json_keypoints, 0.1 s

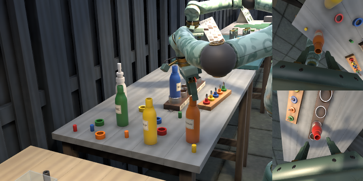R 578 -299 246, 7 -11 -99, 86 52 0, 58. L 367 260 195, -16 -11 -98, 55 -83 1, 54. Base. Camera -9 1301 593, 48 -81 -32, -87 -50 -5
{"right": {"points": [570.3, -285.9, 365.4, 544.9, -318.8, 246.3, 611.4, -278.6, 246.4]}, "left": {"points": [385.9, 273.6, 313.0, 387.3, 229.4, 195.5, 346.6, 290.9, 195.0]}, "base": [0.0, 0.0, 0.000]}

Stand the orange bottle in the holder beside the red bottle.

{"right": {"points": [570.6, -286.0, 365.3, 545.2, -318.9, 246.2, 611.7, -278.7, 246.3]}, "left": {"points": [386.1, 272.9, 293.4, 387.6, 228.6, 175.9, 346.9, 290.1, 175.4]}}
